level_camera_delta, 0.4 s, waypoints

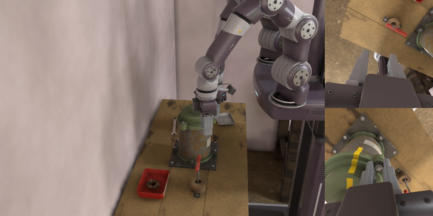R 187 762 1305, 1 100 0, 72 0 -70, 18. L 123 653 1024, 1 100 0, -9 0 100, 38. Base. Camera 1728, -2 48 87, 100 5 0

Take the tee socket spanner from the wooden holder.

R499464516500487500500 L494548522499455500500 B500500500
